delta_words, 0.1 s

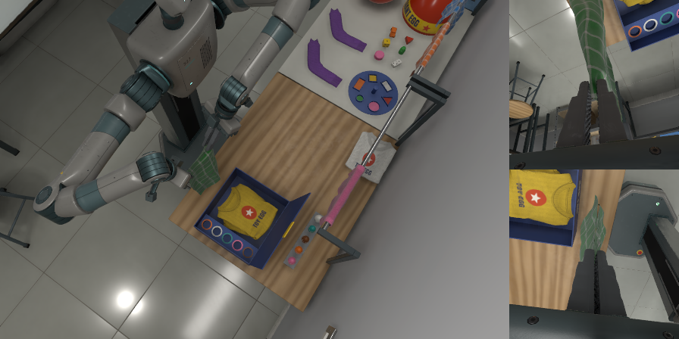R -218 1155 344, 14 97 22, -84 0 55, 2. L -146 1156 449, -39 87 -32, 64 0 -77, 9. Base. Camera 1586, 1 95 30, 100 -1 0

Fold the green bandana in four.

R left 1 down 34 near 1 tipaway 0 open 1 L down 33 near 1 close 5 B500500500
